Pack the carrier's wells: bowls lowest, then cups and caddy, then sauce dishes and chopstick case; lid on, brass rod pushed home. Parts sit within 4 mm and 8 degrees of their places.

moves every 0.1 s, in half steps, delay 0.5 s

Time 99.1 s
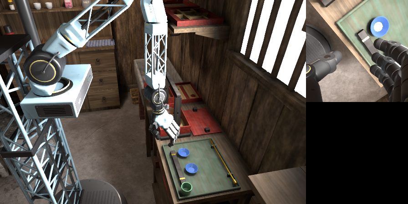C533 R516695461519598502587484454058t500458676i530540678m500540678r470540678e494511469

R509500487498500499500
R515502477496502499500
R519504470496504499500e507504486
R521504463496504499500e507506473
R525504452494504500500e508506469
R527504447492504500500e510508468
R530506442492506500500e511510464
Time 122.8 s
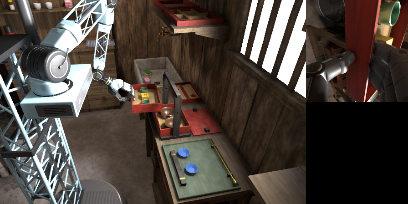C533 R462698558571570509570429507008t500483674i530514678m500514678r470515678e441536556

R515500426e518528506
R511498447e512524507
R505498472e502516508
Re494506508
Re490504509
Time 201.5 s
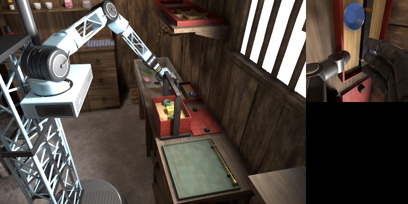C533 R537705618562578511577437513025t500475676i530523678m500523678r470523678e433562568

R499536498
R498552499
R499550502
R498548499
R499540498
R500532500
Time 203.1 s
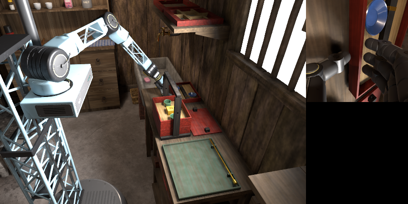C533 R537722617562578511577437513025t500475676i530523678m500523678r470523678e432578570

R500498500
hold
Rt500502500i500499500r500499500
Rt500505500i500496500m500496500r500496500
hold
Rt500505500i500496500r500496500
Rt500505500i500495500m500496500r500496500
Rt500502500m500496500r500496500
Rt500500499i500495500r500496500
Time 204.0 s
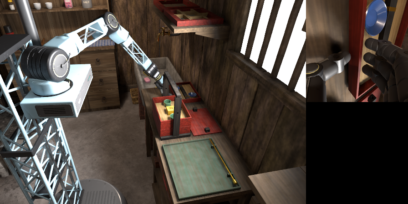C533 R537722617562578511577437513024t500476676i530523678m500523678r470522678e433578570

Rt500499499i500495500m500496500r500496500
Rt500499500i500495500m500496500r500495500
Ri500501500m500496500r500501500
Rm500496500r500501500
Rt500504499i500497499m500499500r500497499
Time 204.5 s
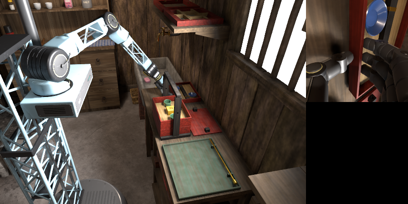C533 R537722617562578511577437513013t500480676i530516678m500517678r470516678e433578570

Rt500513495i500491497m500495497r500492497
Rt500520492i500487496m500491496r500488496
Rt500520490i500488495m500490495
Rm500489496r500488496
Rt500518492i500488496
R501488502i500487495r500488495
R501478502
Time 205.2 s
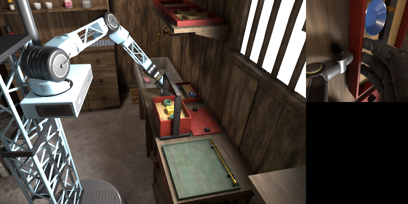C533 R537722617561578511577438513008t500482675i530513678m500513678r470513678e433578570

R501478502
hold
R500492500
hold
R500494500499500496500
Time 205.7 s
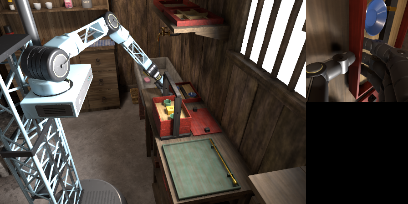C533 R537721618561578511577438513005t500484674i530512678m500513678r470512678e434576569

hold
R500496500501500496500t500516494m500488495
hold
hold
hold
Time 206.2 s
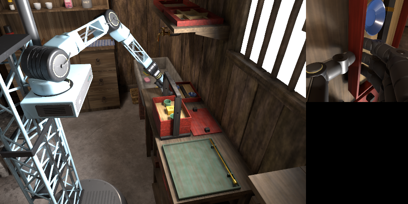C533 R537719618561579511578438513006t500484674i530513679m500513678r470513678e434574569

R500492500
R498484501e500486500
R498470501e500472500
R499456498e495464503
R498446499e483456507
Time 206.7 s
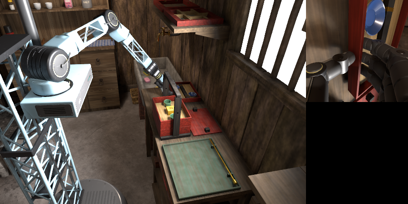C533 R537719618561578511577438513006t500484674i530513679m500513678r470513678e434575569

R499436498e481448505
R500446500t500515494i500485493m500487494r500487494e479458508
R501450498e479464508
R500456500e479468508
R500454500e479468508
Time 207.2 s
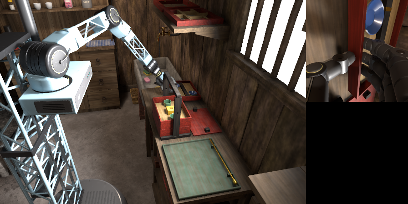C533 R537712618561579511577438514006t500484674i530513679m500514678r470513679e436566568

R498462499e480476510
R499460498e478472510
R500452500e477464508
R500452500e477466508
R500458500e479472508
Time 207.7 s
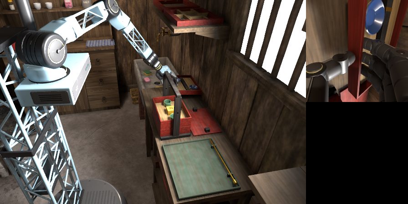C533 R537700618561579511577438514006t500484674i530513679m500514678r470513679e436554568

R498464499e478478510
R500458500e479468508
R500456500502500493500e480468510
R499464498e480476510
R498480499t500514495r500486494e478492510
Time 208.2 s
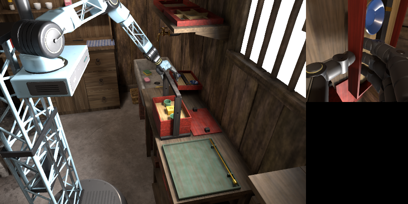C533 R537690618561579511577438514006t500484674i530513679m500514678r470513679e436544568

R498492501e478506510
Re477510508
Re475508509
Re475508509
Re479506508
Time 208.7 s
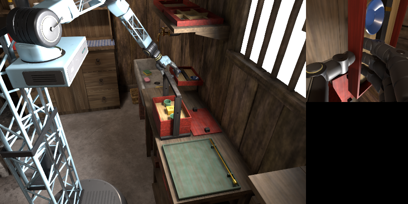C533 R537682618562578511577437513006t500484674i530513679m500513678r470513679e436536568

hold
hold
hold
Re494500502
Re485506506
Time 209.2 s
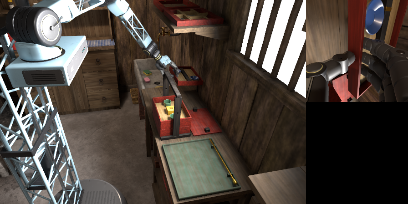C533 R537682618562578511577437513006t500484674i530513679m500513678r470513679e436536568

R500496500501500498500e472512512
Rt500513496i500485492m500486493r500485493e457520518
Re457518516
R499496498e458520515
Re462518514
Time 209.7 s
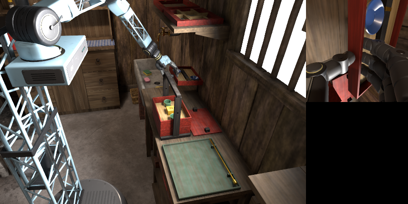C533 R537682618562578511577437513006t500484674i530513679m500513678r470513679e438535568

Re464514512
Re468514511
Re473512509
R499496498e477510508
Re477512508
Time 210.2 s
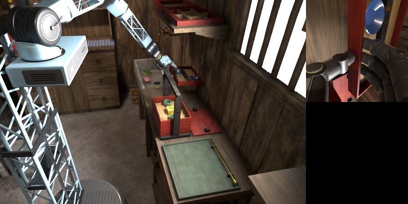C533 R537682618561578511577438513006t500484674i530512678m500513678r470513679e433537569

Re477512508
Re477512508
Re477510508
Re475512509
Re475512509
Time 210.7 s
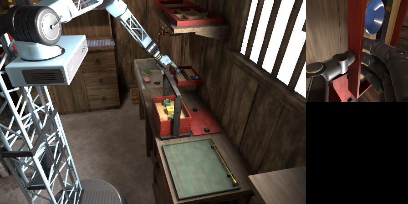C533 R537682618561578511577438513006t500484674i530512678m500513678r470513679e432538570

Re477512508
R498496501e479510508
Re481510507
R498496499e479510508
Re477508506
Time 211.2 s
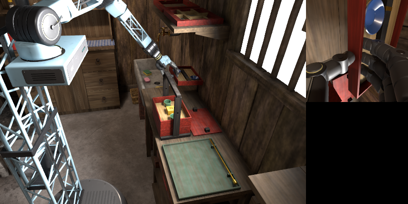C533 R537682618561578511577438513006t500484674i530512678m500513678r470513679e432538570

Re479510508
Re479510508
R500494500501502498500e479510508
Re472516510
Re468516511
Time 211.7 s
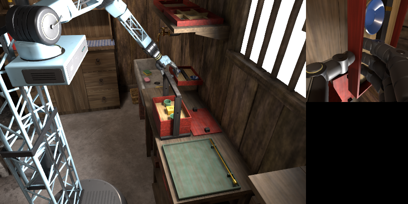C533 R536682618561578511577438513006t500484674i530512678m500513678r470513679e432538570

Re464518512
Re464520512
R498496499e468518511
R484494496501496496500e457508511
R461490492501490496500e438494514
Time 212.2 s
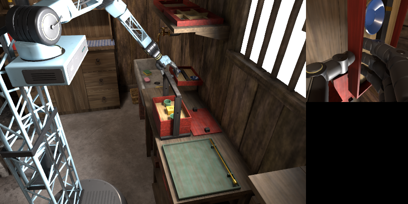C533 R537682618561578511577438513006t500484674i530512678m500513678r470513679e431539570

R433484483503484495500t500513496i500485493m500486493r500485492e414484519
R410480474503480497500e324534530
R387478464503476497500e384462516
R360466456504474499500e480384489
R353456446503476495500e522346473
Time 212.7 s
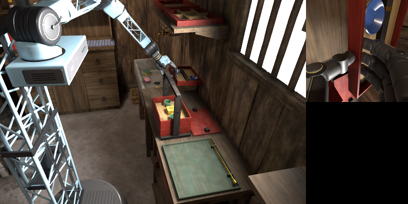C533 R533682618561578513577438515006t500484674i530512678m500513678r470513679e426539572

R334448426502474493500e510328468
R311430411503476487500e493320467
R294416395500478484500e468316465
R291406375e449322464
R293404358e431334465
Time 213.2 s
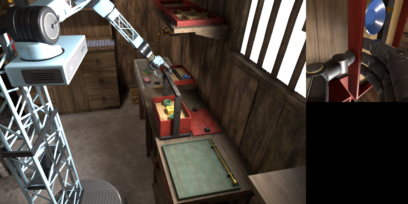C533 R520682615556581520578441521006t500483675i530512679m500513678r470512678e414536574

R300406352i500484492e414348465
R312414360491496482500e409378468
R342436380493498487500e407414475
R385460419e417452483
R418482439e429478490
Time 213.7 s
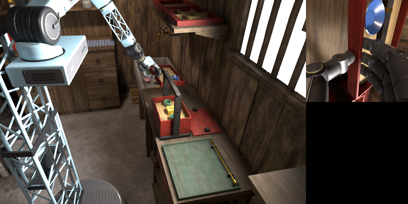C533 R496677608551580530577441526006t500483675i530513679m500513678r470512678e411517571

R423490427499504496500e434488493
R439496411500510494500e446504500
R463512400502514493500e461526510
R492528399502516493500e482548519
R516540403502518491500e503562528
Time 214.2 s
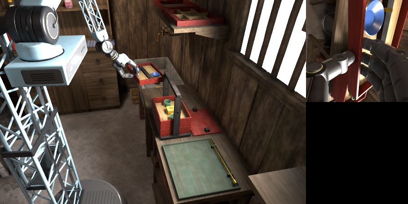C533 R462663583556578527572438531006t500483675i530512679m500513678r470512678e394496565

R530544403502520491500e518576530
R536546403502522491500e524582529
R539548405502522491500e526588526
R539548407501522489500e533588524
R538542409502518491500e534584520
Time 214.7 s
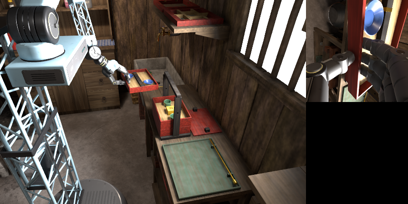C533 R455667560561576521573435523006t500483675i530512679m500513678r470512678e389503567

R537536412502516491500
R529526422502512493500e530564511
R519514437e524548506
R510504460501502496500
hold
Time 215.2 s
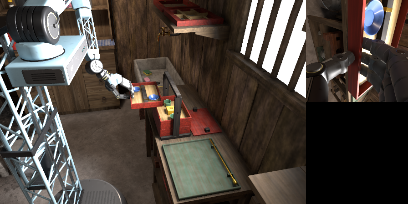C533 R464680536568573509572432509006t500483675i530512679m500513678r470512678e399523574

R501496496i500483491e490506503
Re488502503
Re486500504
Re486504504
Re486504504
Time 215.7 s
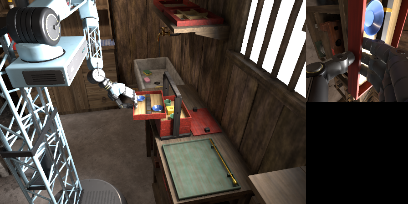C533 R469684523569572506572431505006t500483675i530512679m500513678r470512678e407533574

Re486504504
Re486502502
R501498498
R503498497501498498500
R512498497502498499500e515498500
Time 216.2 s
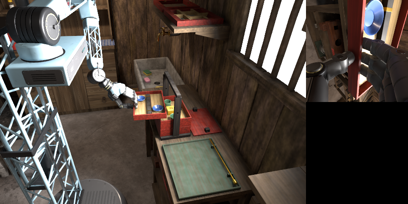C533 R469684523569572506572431505006t500483675i530512678m500513678r470512678e407533574

R521498501502498499500e522496498
R528498505e516496500
R529496509e510498499
R527496509e510498499
R529498507
R532496504501498496500e515500500
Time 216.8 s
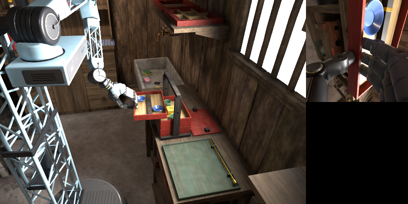C533 R471684522568573507573432505006t500483675i530512678m500513678r470512678e411533574

R534496497501494496500e518508499
R535496491501490496500
R538498486501488496500
R544496488501488496500
R552498492501490496500e538514494
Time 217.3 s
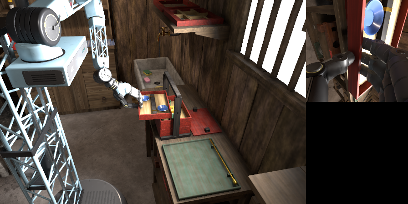C533 R478685524568573507573432506006t500483675i530512678m500513678r470512678e417532573

R558498499503492495500
R564498506
R560498509
R554496510e521494494
R537496507
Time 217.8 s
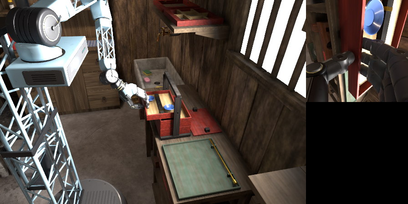C533 R488685522567573512572432512006t500483675i530512678m500513678r470512678e428534571

R517498502
R504496499e491500504
Re487500506
Re487500506
Re489500505
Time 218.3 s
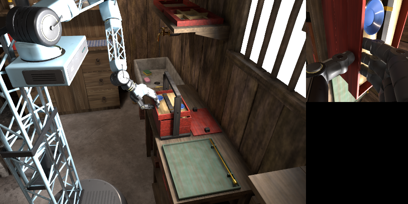C533 R503685524567573515572432513006t500483675i530512678m500513678r470512678e437533568

Re489500505
R500498500
R500502500501502496500e484512508
R501508502502502493500
R498510501502502493500e482522511
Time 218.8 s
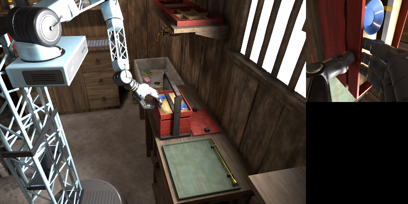C533 R504685524567573515572432513006t500483675i530512678m500513678r470512678e437533567

R496510499
Re489508505
R496500499501500498500e493504504
R498498499500500500500e497496503
R498498499500500500500
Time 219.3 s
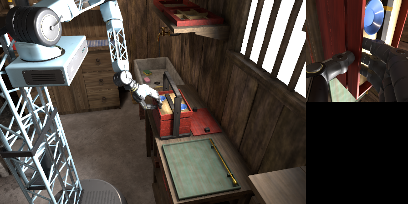C533 R504687525568572514571431512006t500483675i530512678m500513678r470512678e436536568

R499496498500500500500
R500496500500500500500e502490499
Re498490499
Re492496502
Re489500505
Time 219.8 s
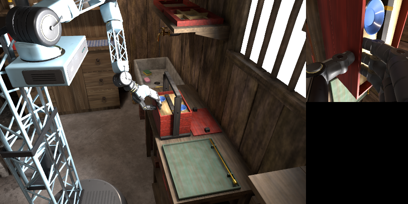C533 R504688525566573514572432512006t500483675i530512678m500513678r470513678e437536568

Re489500505
Re489500505
Re489500505
Re489500505
R499500498500500500500t500507498i500491496m500493497r500493497e491504504
Rt500501500i500499500m500499500r500500501e491504504
Rt500499500i500501500m500501500r500501500
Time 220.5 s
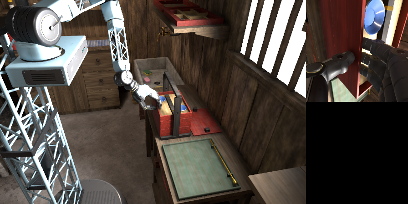C533 R504687525565575513574433513006t500483675i530512678m500513678r470513678e438534567

R500500500499500498500t500499500
Rt500498500i500500499m500500499r500500499
Rt500498500i500501499m500501499r500500499
Rt500494500i500505499m500505499r500505499
Rt500490501i500511499m500510499r500510499
Rt500489501m500509500r500510499
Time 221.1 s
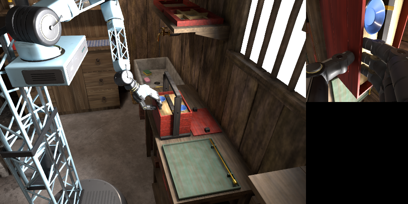C533 R504688525565575513574434513009t500482675i530514679m500515679r470515679e438534567

Rt500494501i500506500m500505500r500506500
R496486499t500499501m500501501r500501501
R491462498t500502501i500499501
R481448497t500503500r500499500
R469454492i500499500e472458503
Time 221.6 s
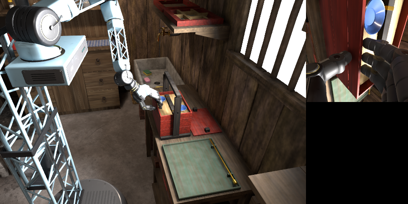C533 R504688525565575513574434513025t500474675i530522678m500523677r470522678e437534568

R471472493
R485488498
hold
hold
hold
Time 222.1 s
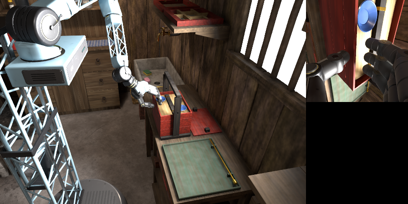C533 R501679524565575513574434513027t500474676i530524678m500524678r470524678e434526568

R503494472501508504500t500498500i500502500m500502500r500502500
R508488444501516510500t500495500i500506500m500505500r500505500
R516482411500522516500t500491500i500509500m500509500r500509500
R518480396501526520500e606448439
R520478387501530520500e615444426
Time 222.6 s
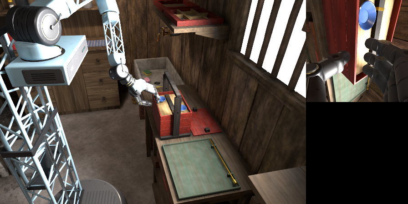C533 R499678524565575513574434513026t500474676i530523678m500524678r470523678e433525568

R522478387501532520500e611440419
R530480393501532520500e603446413
R534486400503530520500e599448405
R540488411503528520500e598448393
R544492418503528520500e592450387
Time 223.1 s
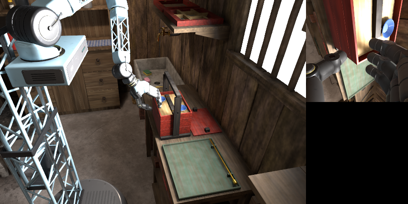C533 R502674503556583502583444497043t500466676i530532678m500532678r470532678e454515556

R551496427505528519500
R556502438505526517500
R560504447505526517500
R565508456506526515500
R573510464508524514500
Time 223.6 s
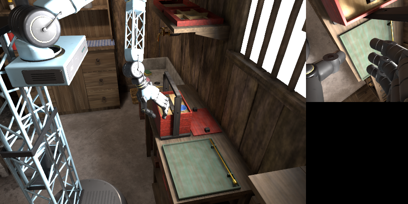C533 R510671479541591492587459474044t500465676i530532678m500533678r470533678e479502532

R577516469508524514500
R583518478508524514500
R588522489510524514500
R593526500512526513500
R598532509514530515500
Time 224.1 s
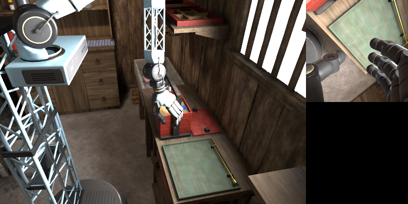C533 R525673466526596489583472452044t500465676i530532678m500533678r470533678e496494501

R600536525516532514500
R596536543518534514500
R586538560518534514500e533576436
R578540575520534511500e529582455
R570542583519532509500e524584475
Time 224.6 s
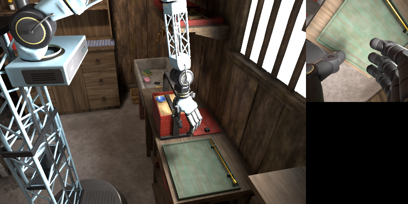C533 R547679464511599493573487432044t500465676i530532678m500533678r470533678e508499471

R560540592519530508500e520582490
R552540596519530508500e517584502
R551540598519530508500
R548542597519530508500
R544546590518528506500
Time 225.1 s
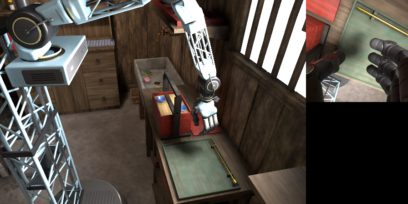C533 R569689479499600507550507414044t500465676i530532678m500533678r470533678e516518457

R536550575516524504500
R522550550509514502500
R509544527504506501500
R503526510
hold
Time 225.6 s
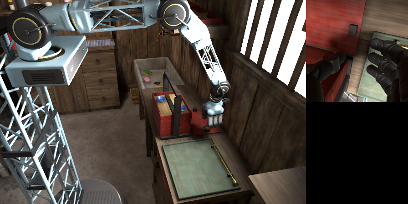C533 R582699503494597523525523406044t500465676i530532678m500533678r470533678e519540460

hold
hold
R498518501
R500536500
R498550501502502499500
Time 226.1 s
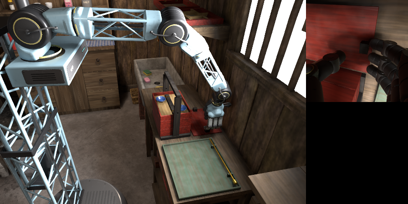C533 R585707510494596527518528406044t500465676i530532678m500533678r470533678e519552463

R502546501
R498538507
R496524516
R494510522
R494502524
